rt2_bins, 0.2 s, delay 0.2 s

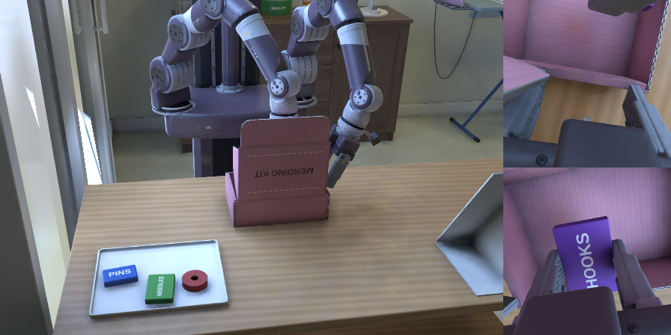R 427 65 856, 16 -2 -99, -2 -100 1, 49. L 431 174 843, -1 -41 -91, -100 1 0, 80. Base. Camera 1639 -242 1514, -87 16 -46, 18 98 1

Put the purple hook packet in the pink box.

0 129 128 104 128 128 128 129 128 128 128 128 128 128 37 128 128 128
